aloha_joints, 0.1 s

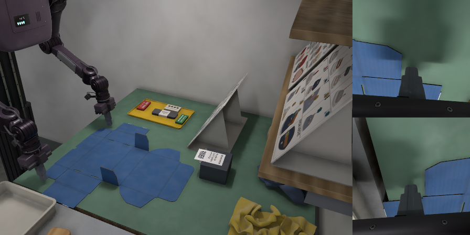R joints -31 -1 3 102 -2 -61 -1, 305 -238 25, 18 0 -98, 0 100 0, 0. L joints -30 10 -7 103 -6 -61 18, 306 211 27, 18 -1 -98, 0 100 -1, 0. Torso joints 931. Base. Camera 1091 -860 823, -32 80 -50, 92 39 4
[-0.525, 0.176, -0.128, 1.791, -0.113, -1.063, 0.310, 0.00, -0.541, -0.025, 0.060, 1.789, -0.042, -1.064, -0.025, 0.00, 0.931, 0.000, 0.000, 0.000]

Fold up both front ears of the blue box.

[-0.510, 0.177, -0.136, 1.761, -0.107, -1.054, 0.309, 0.00, -0.529, -0.021, 0.056, 1.757, -0.037, -1.051, -0.025, 0.00, 0.931, 0.000, 0.000, 0.000]
